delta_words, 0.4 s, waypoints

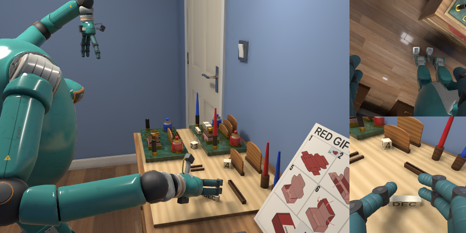R 91 444 728, 64 39 66, 76 -16 -64, 29, tips 0 -24 146, 12 22 147, -12 23 147. L -392 123 1352, 0 100 -1, 62 -1 -78, 126, tips 0 75 145, 12 -74 147, -12 -74 147. Base. Camera 507, -1 31 95, 100 3 0

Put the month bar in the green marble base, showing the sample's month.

R left 1 away 5 tipnear 10 cw 22 tipleft 12 close 5t500502500i500498500m500498500 L down 1 tipaway 0 B500500500
